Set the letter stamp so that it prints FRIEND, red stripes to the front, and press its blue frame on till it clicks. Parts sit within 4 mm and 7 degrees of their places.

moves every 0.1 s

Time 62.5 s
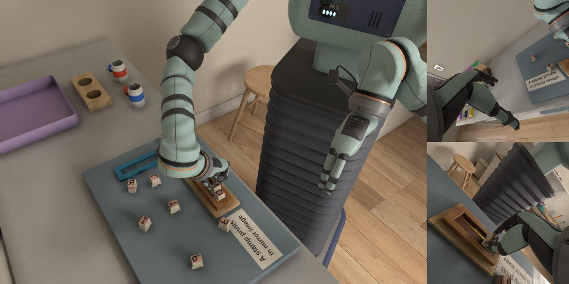C546 R500663375500600500581500559007t515525604i514553605m506537553e482605429 L554618350500600500552500585081t513510603i518411604m503410605e631602343

R501504501
R501503501
R501503500
R501503499
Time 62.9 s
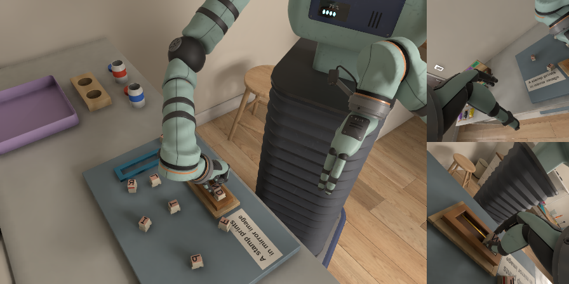C546 R500665375500600500581500559007t515525604i514553605m506537553e483606429 L554618350500600500552500585081t513510603i518411604m503410605e631602343

R501502500
R501500500
hold
hold
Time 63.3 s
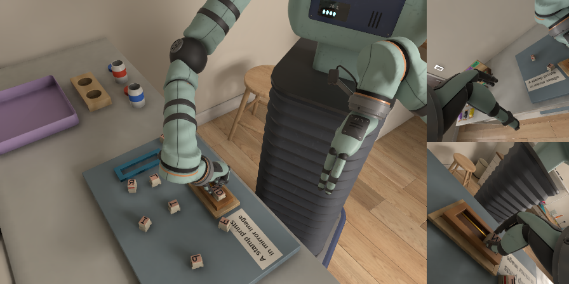C546 R500667375500600500581500559007t515525604i514553605m506537553e484606428 L554618350500600500552500585081t513510603i518411604m503410605e631602343

Rt500512497i501487496
R500498501t500505499i500495499
Rt500499500i500501500
Rt500499500
Rt500498500i500502500
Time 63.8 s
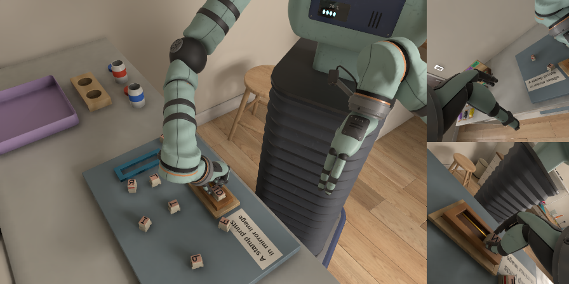C546 R500666374500600500581500559010t515523604i514555606m506537553e483606428 L554618350500600500552500585081t513510603i518411604m503410605e631602343

R500498501t500498500i500502500
R498494503500502500500t500495500i500505500m500500501
R495489508500506500500t499493500i500507500m500499505
R485484522500516500500i499506500m500498506
